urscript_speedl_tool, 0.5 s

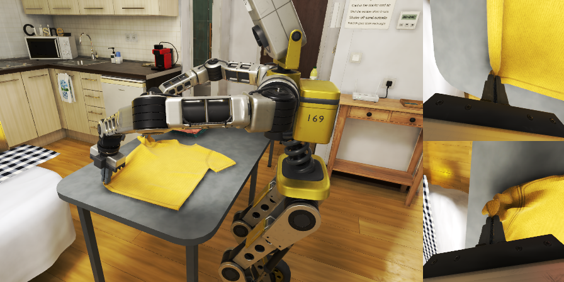R -301 477 1119, -33 93 15, 94 33 3, 4. L -362 503 777, -24 96 11, 88 27 -39, 3. Base. Camera 545, 1 41 91, 100 -2 0

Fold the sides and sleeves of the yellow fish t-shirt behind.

speedl(in_tool([-0.011, 0.027, -0.052, 0.04, 0.02, 0.27]), a=5) # right
rq_move(246) # right
speedl(in_tool([0.001, 0.013, -0.016, 0.11, 0.00, -0.02]), a=5) # left
rq_move(255) # left
set_base([0.000, 0.000, 0.000])
